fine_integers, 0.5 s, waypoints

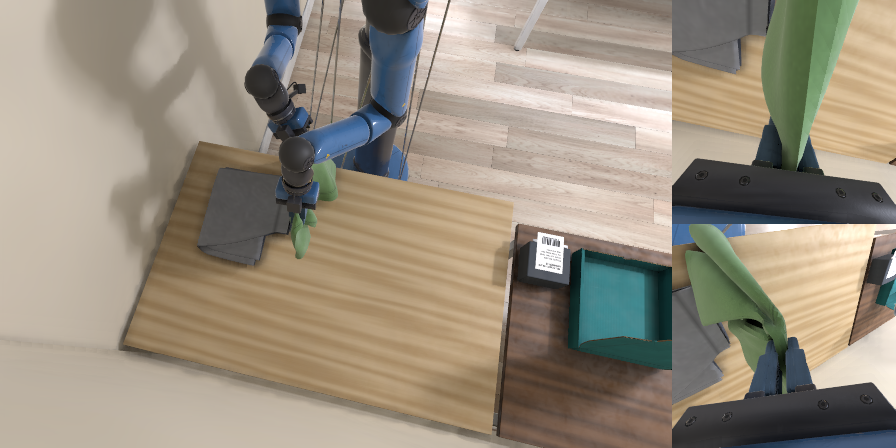R 260 163 297, -16 51 -84, -63 61 48, 12. L 383 296 277, 22 19 -96, -71 70 -3, 12. Base. Camera 499 663 1280, -17 -28 -94, -82 57 -2
26046,16323,29668,-10730,27822,8624,1186,38278,29621,27660,-11092,26317,1312,1195,0,0,0

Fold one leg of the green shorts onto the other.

26094,16150,29720,-10722,27817,8668,607,38317,29468,27711,-11111,26305,1352,952,7,-17,-1
